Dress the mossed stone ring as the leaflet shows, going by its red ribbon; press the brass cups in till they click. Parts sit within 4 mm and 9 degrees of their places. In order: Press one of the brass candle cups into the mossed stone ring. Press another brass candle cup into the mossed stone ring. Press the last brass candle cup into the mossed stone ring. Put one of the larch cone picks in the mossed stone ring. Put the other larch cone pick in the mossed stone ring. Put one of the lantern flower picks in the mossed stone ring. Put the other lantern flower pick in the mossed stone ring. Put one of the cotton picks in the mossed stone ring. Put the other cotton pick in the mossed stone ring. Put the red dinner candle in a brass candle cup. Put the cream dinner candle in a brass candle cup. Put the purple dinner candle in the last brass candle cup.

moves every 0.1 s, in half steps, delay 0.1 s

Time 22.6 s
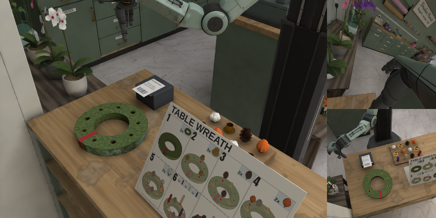C538 R457643568499600500484499599115t519487648i527625649m505626650r484626645e546620538

hold
Rm500498500
Ri497500500m500477498r500488501
Ri495500500m501448482r500451492
Ri494500499m502437455r502431465
Ri495500499m502457451r503444438
Rm502483467r504476447
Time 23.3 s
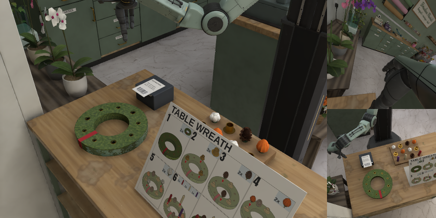C538 R457643568499600500484499599085t519487647i521622650m506561616r484560621e546620538

hold
Rm500499492
Ri500501500
R496498488t500503501i500498500
R490496469t500507501i500494500
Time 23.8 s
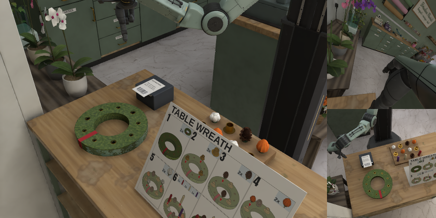C538 R457643568499600500484499599080t520487648i520620650m508553590r487549580e546619538

R484494449t500510501i500491500
R480494434499498498500t500510500i500491500
R476492419496496498500t500510500i500491500
R475490409496494498500t500510500i500490500
R478488402495492497500t500510500i500490500
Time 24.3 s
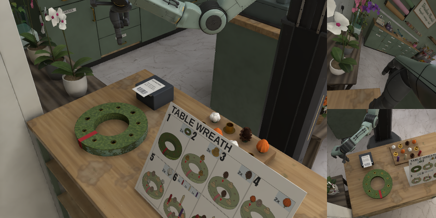C538 R452641551500600499482501598057t520503649i520605650m508553590r487549580e541613528

R482488399492490496500t500511500i500490500
R487488398489488496500t500511500i500490500
R491488399488486494500t500510500i500489500
R495488399487482493500t500510500i500495500
R498488399484480493500t500499500
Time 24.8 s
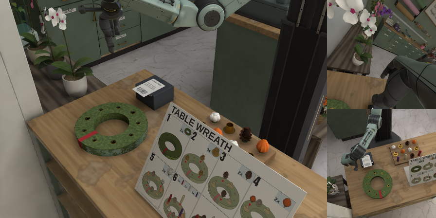C538 R448638522506599491471510595032t520519649i520589650m508552590r487549580e536605517

R503488399481478492500t500508499i501489498m500500498r500500498
R508488401480476491500t500501500i500497500m501500500r500500499
R513488405478474489500t500504500m500500501
R517490409478472489500t500506499i500496499m500500501
R518490414477472488500t500502500i500501500
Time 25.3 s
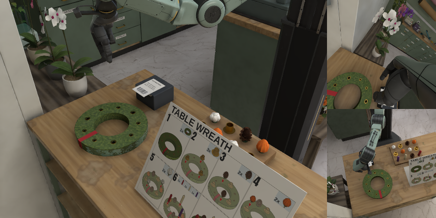C538 R450635494518595477453530583025t520525649i520585650m508552590r487549579e535599509

R518490421477472488500i499502500
R521492424478472489500
R523492427478472489500
R526492433477472488500i500501500
R525494436476472489500
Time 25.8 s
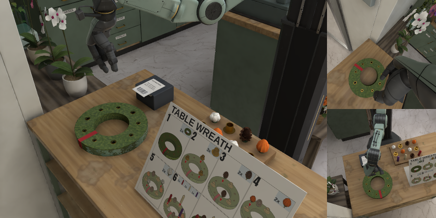C538 R457633471537586466437550560024t520526649i520585650m508552590r487549579e534594505

R525494439477474490500
R527494442478474489500
R529496443477472488500
R529496443477472488500
R528496446478472489500
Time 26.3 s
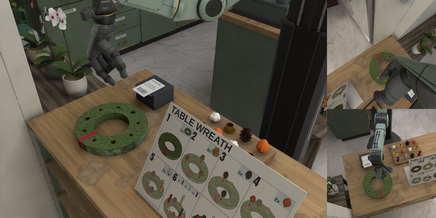C538 R465631454556574461432567530024t520526649i520586650m508552590r487549579e533590502

R530496448478474489500
R529496453478476489500
R526496459481478489500
R517500473488484494500
R507500489
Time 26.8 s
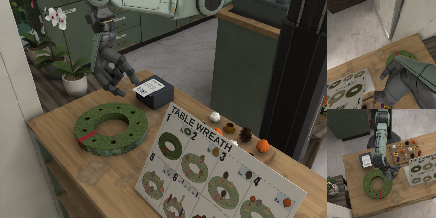C538 R474629441571560464436577501024t520526649i520586650m508552590r487549579e532584499

R502500499
hold
hold
R507506505497498503500
R519514511492496506500
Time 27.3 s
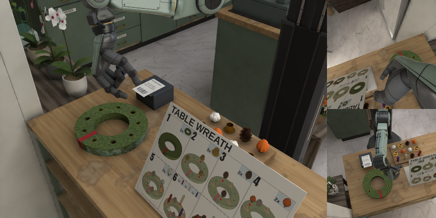C538 R474629440572560464435576498024t520526649i520586650m508552590r487549579e532586500

R531520516489492509500
R539524520488490510500
R543526522487490513500
R547530523486488514500
R551534525484486515500
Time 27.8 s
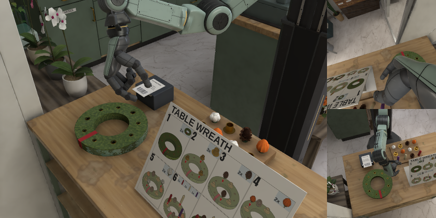C538 R484635445567565463427567486024t520526649i520586650m508552590r487549579e544610506

R555536530481484515500
R560540533480484516500
R566544534480482519500
R570544536478482520500
R569546537478482520500
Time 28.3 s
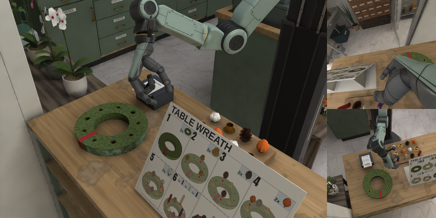C538 R500646453560570461420548463024t520526649i520586650m508552590r487549579e565633518

R567546536478482520500
R567546536478482520500
R570546536478482520500
R569546537478482520500
R563544534480482519500
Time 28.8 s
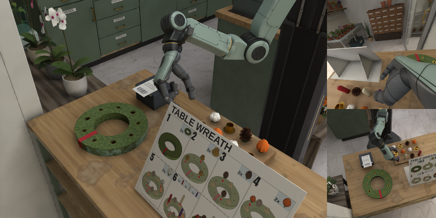C538 R519659463551574456421521443024t520526649i520586650m508552590r487549579e591647530

R558540530481484518500
R549534525483488514500
R536524519488490510500
R519514511494494505500
R505506503
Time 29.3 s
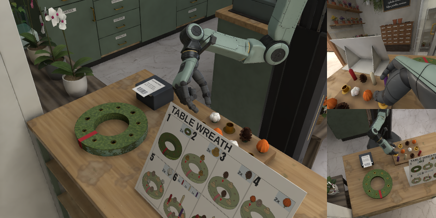C538 R532668470546574451427500432024t520526649i520586650m508552590r487549579e607650535

hold
hold
R500520500
R501540502
R501556502
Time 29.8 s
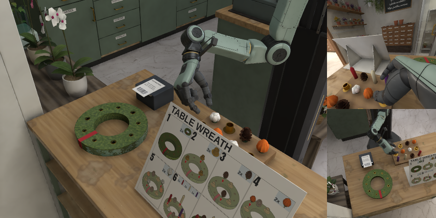C538 R532672470546574451427500431024t520526649i520586650m508552590r487549579e608650536

R500564503
R498562501
R500556500
R500544500
R500530500
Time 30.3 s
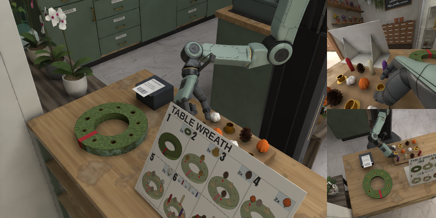C538 R532688470547573451427500431024t520526649i520586650m508552590r487549579e610651536

R500514500
hold
hold
hold
Rt500504500i500497500
Rt500505500i500496500
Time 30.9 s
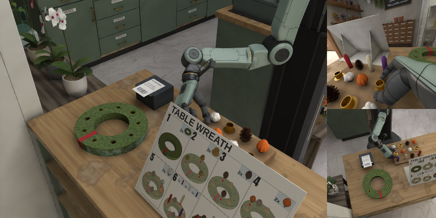C538 R532690470546574451427500432024t520526649i520586650m508552590r487549579e610651536

Rt500505500i500495500
Rt499504500i500495500
Rt500504500i501495500
Rt500504500i501495500
Rt500499500i500495500
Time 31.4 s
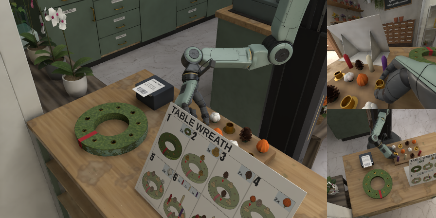C538 R532690470546574451427500432014t519533649i521579650m508552589r487549579e610651536

Rt500502499i500497499
Rt501507498i501494498m500500497r500500498
Rt501512497i501492497m500500496r500500496
R500492500i501492498m500500496
R500478500m500500496r500500497
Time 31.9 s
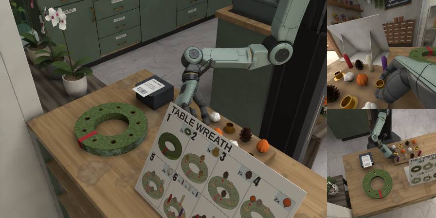C538 R532690470546574451427500432011t520534648i521577649m508552586r487549576e610651536

R491464502500504500500m500500496r500500497
R474456506500510500500t501509498i501491498m500500496r500500497
R451456509500518500500m500500496r500500497
R429464511500528500500m500500496r500501497
R416472514500534500500
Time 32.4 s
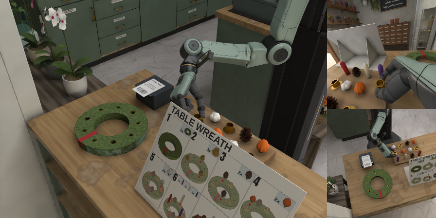C538 R524680472541574446420500440011t520534648i521577650m508553580r487549572e606650536

R413478516500536500500m500501497r500501497
R412482515500538500500
R412488515501538502500m500501498r499501498
R412490515501538502500
R413492514501538502500
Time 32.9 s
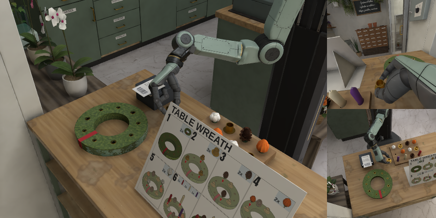C538 R498675476520574435404501471012t520534648i521577650m508554576r486551568e598649535

R410494513500538503500
R413496514500538503500
R413496514501538502500
R412498512501538502500
R412500512501538502500
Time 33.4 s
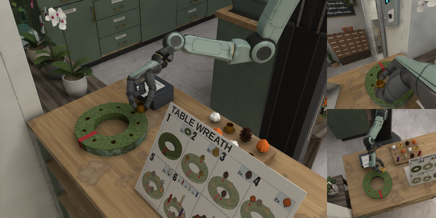C538 R473673480497573432400501506012t520534648i521577650m508554575r486551568e588646533

R412502512501538502500
R412504512501540502500
R412506512501540502500
R412508509501538502500
R412512509501538502500
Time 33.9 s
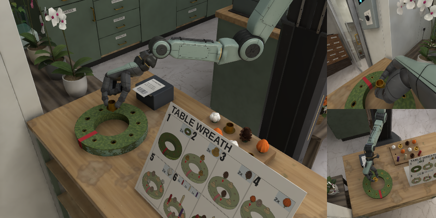C538 R447674483473573437408501540012t520534648i521577650m508554575r486551568e574640527

R419518509503536500500
R431524507503530500500
R451528506501522502500
R474530503501514502500
R490524500
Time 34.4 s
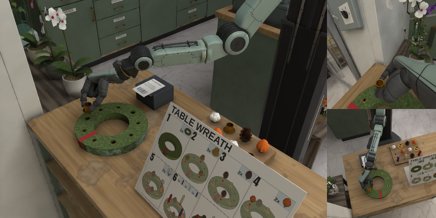C538 R428681486458573447422501562012t520534648i521577650m508554575r486551568e560630522

R499512498
hold
hold
R501500502
R500502500t500514497i502487496r500501500
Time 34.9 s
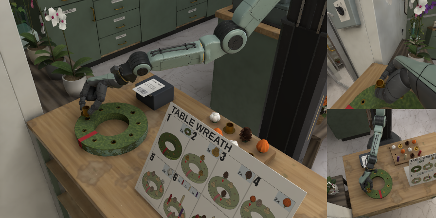C538 R427683486457573448423500564012t520534648i521577650m508554575r486551568e559630521

R499506498503500500500t501515496i503485495
R499510498t501516496i503484495
R500512500i502485496
R500514500
R500514500
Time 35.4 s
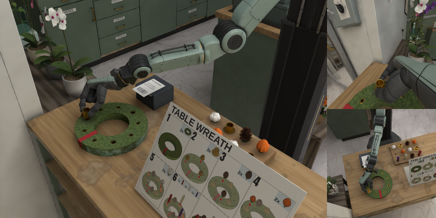C538 R427686486457574449423499564011t519535648i521577650m508554575r486552568e558629521

R500514500
R500514500
R500516500
R503516500
R503522500
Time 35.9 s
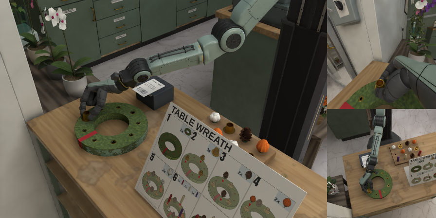C538 R427689486456574448423499564011t520535648i521577650m508554575r486552568e557628520

R503530500
R503534500
R503536500
R503536500
R503536500
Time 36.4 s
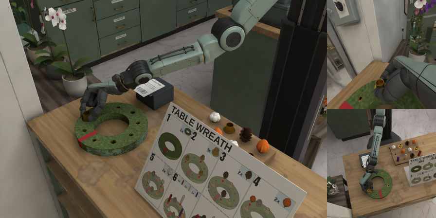C538 R427690486455573448423498564011t522534648i521576649m508554575r486552568e556627520

R503530500
R503520500
R503510500
R503500500
R503494500
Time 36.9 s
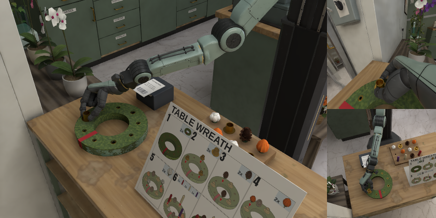C538 R427690486456574449423499564011t521535648i521576650m508554575r486552568e557628520

R503490500
R503488500
hold
R501490502t502515496
hold
hold
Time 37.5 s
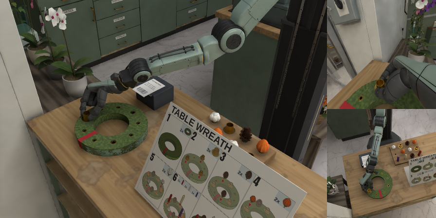C538 R427689486457574449423499564011t520535648i521577650m508554575r486552568e558628520

R501488502t501507498i501492498
Rt499500500i500500501
R501488502t500499500i500501500
R501490502
R501494502t501499500i500500499
R500494500i500501500
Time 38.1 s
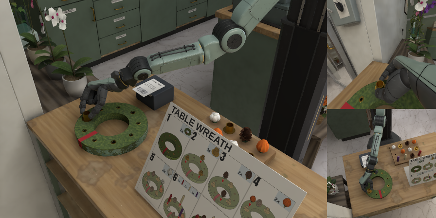C538 R427687486457574449423499564014t519533649i520579650m508554575r486552568e558629521

R500486500t500495500i499504500m500500501r500500501
R504474499t500493500i499507500m500499506r500498505
R519464498m500498509r501497508
R537462495502502499500m500498509r501497508
R558464492503502497500m500500503r500499506
